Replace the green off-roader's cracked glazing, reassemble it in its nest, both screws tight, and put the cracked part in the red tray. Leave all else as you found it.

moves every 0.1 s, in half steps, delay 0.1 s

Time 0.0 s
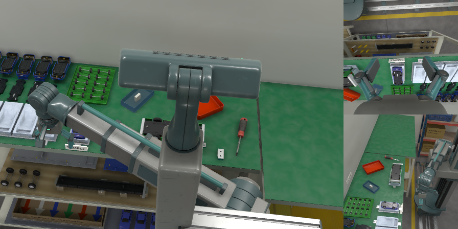C548 R420789475500600500401500511096e442736463

hold
B500502500
B500507500
B500515500
B500523500
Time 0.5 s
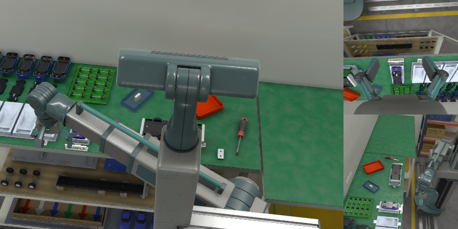C548 R419789475500600500401500511096e441736463

B500530500
B500536500
B500542500
B499548500
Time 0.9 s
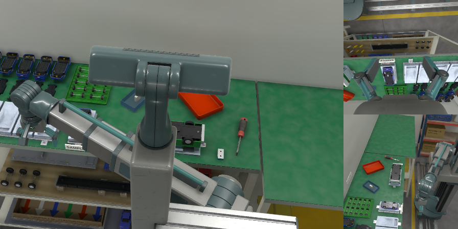C548 R405789477500600500401500511096e429736465

B499554500
B500558500
B500562500
B500565500
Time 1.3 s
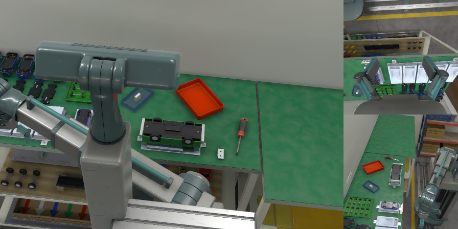C548 R381789479500600500401500511096e406736467

B500568500
B499570500
B499571500
B500572500
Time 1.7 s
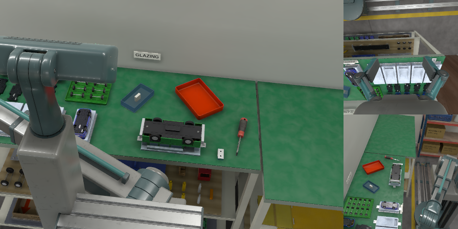C548 R351789482500600500401500511096e376736470

B500571500
B500570500
B500568500
B499566500
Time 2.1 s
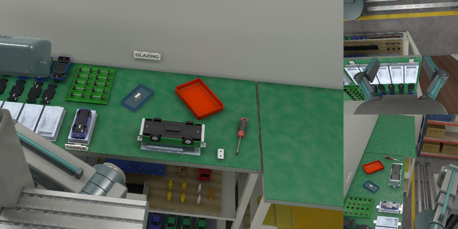C548 R320789485500600500401500511096e345736473

B499562500
B500558500
B500553500
B500547500
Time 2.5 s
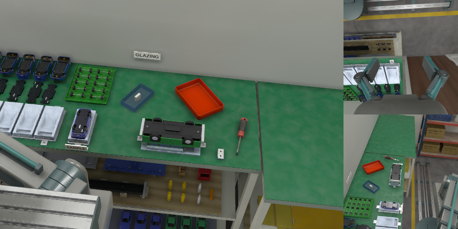C548 R293789488500600500401500511096e318736476

B500542500
B500536500
B500529500
B499522500
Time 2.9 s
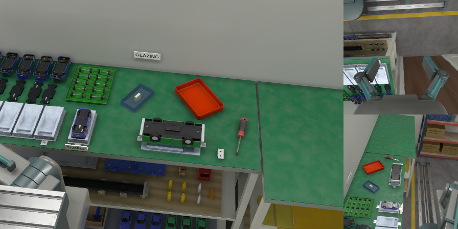C548 R276789490500600500401500511096e299736478

B500515500
B501507500
hold
hold
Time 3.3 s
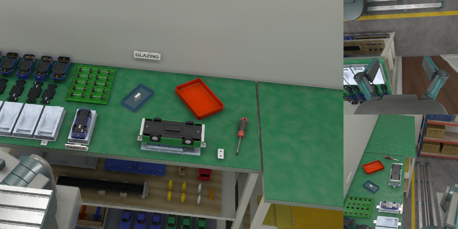C548 R270789491500600500401500511096e292736479

hold
hold
hold
R504500502
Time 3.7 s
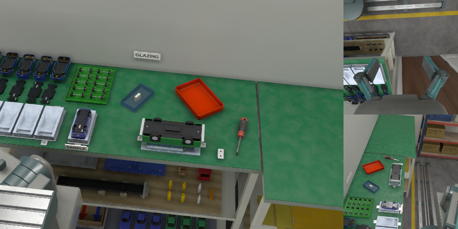C548 R271789490500600500401500511096e292736479

R525500516
R553498534
R574498546498500500500
R587498553
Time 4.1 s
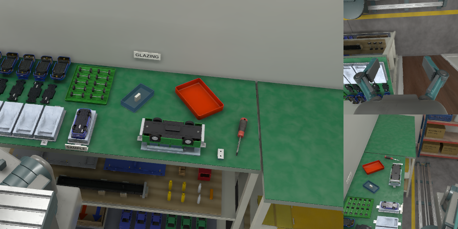C548 R276789494500600500401500511096e296736480

R603498562498502500500
R624496570498502500500
R639496577496502500500
R645498576496502500500
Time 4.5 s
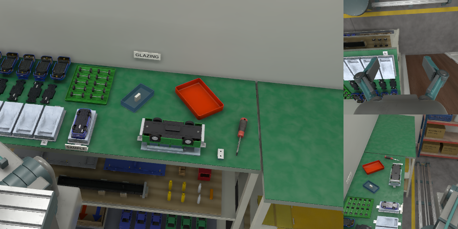C548 R294788504499600498401500511096e311736489

R646498572496502500500
R650498570496502500500
R652498566496502500500
R652500564496502500500
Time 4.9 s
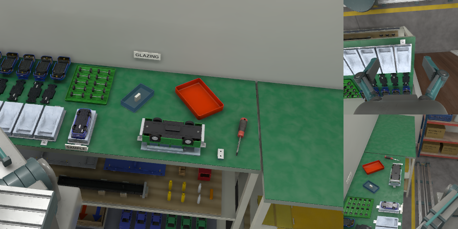C548 R319788517498600495401499513096e333736500

R653500560496504500500
R655500555
R657500551496504500500
R657500549496502498500
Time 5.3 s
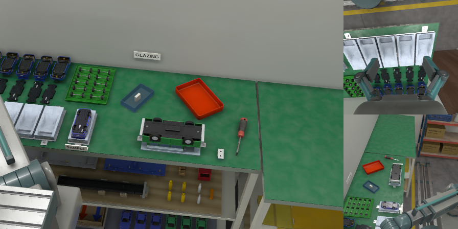C548 R345788527497600493401498514096e356736509

R658500545496502498500
R660500543494502499500
R662502539494502500500
R661502535494504500500
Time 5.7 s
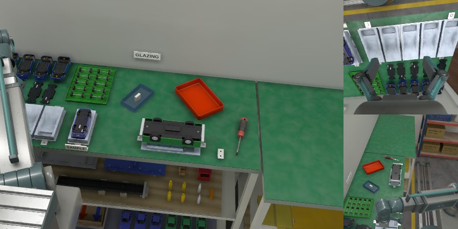C548 R372788534496599489401498516096e378737516

R663502531
R663502527494504499500
R665502525494502499500
R664504523494502499500
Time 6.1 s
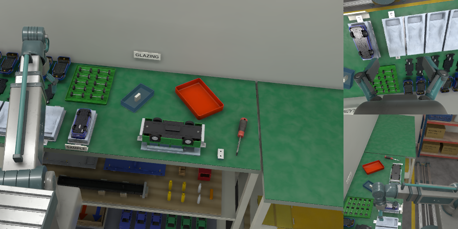C548 R399788539495599486402498518096e401737522

R664504519494502499500
R666504514494504499500
R665504510494504499500
R667504506494504500500
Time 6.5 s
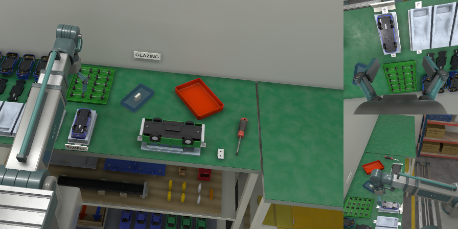C548 R427789542494598483402498520096e424738527

R667506502494502500500
R667506500494502499500
R666506496494502499500
R666506494494502499500
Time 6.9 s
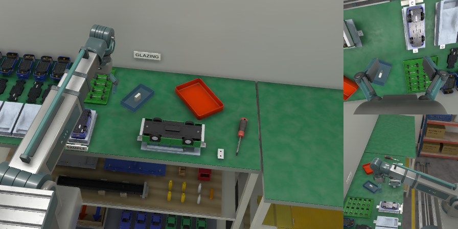C548 R455790542493598480402498521096e448738530

R666506490494502499500
R666506488494502499500
R665508484494504499500
R665508482494504499500
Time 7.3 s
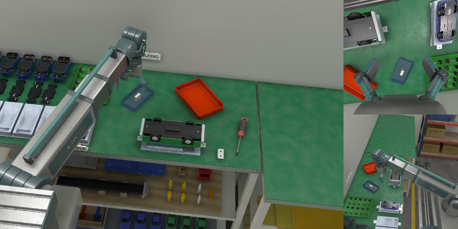C548 R483791541493597476403498523096e472739532

R665508478494502499500
R665506476494502500500
R664508472494502500500
R662508471494502500500
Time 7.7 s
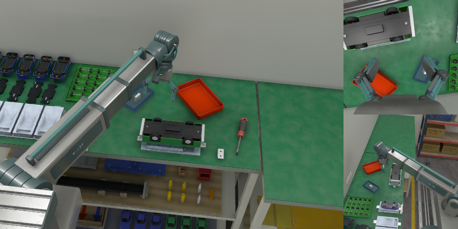C548 R511792537492596473403498525096e498740532

R662508467494502499500
R662508465494502499500
R661508461
R659510461496502498500
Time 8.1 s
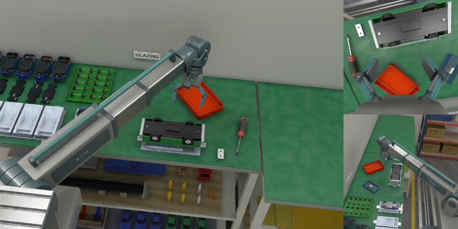C548 R539793531491595470404499526096e523742531

R651508459
R641508460496502498500
R621508464
R604508469
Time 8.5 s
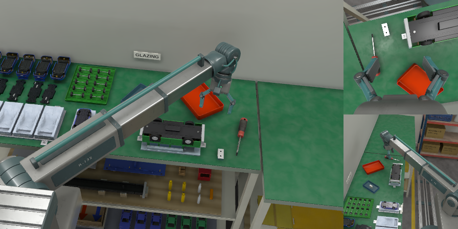C548 R564795524491594469404499527096e547743527

R590506472498500500500
R582504473
R557502481
R531502489
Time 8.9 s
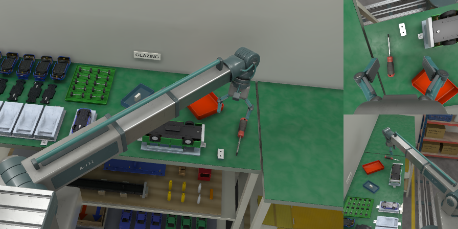C548 R579796520490594468404499528096e563744524

hold
hold
hold
R507514511498500500460
R518530525498500500460
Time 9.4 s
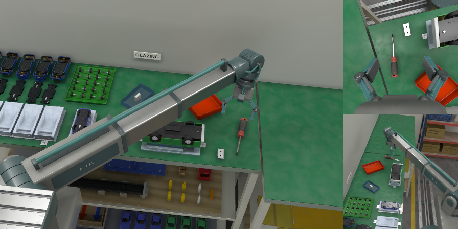C548 R582796519490594468404500527096e567745523

R534556543496500500460
R547574556494500500460
R553586564492498501467
R556586566492498501500
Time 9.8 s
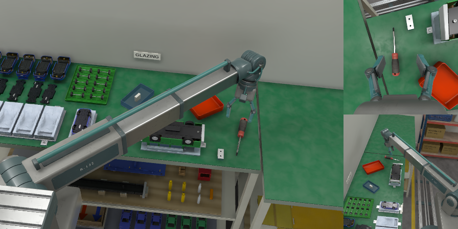C548 R586803525490593466404500528066e572752530

R547574554
R534554541
R518532523
R507514511500500500500
